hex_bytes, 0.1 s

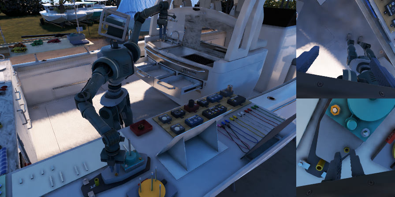R -165 782 636, 0 100 0, 99 0 -15, 19. L 115 330 1574, 0 100 0, -31 0 -95, 110. Base. Camera 865, 0 51 86, 100 0 0

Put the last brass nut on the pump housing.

800800800800800800D4C800800800800800800000800800800
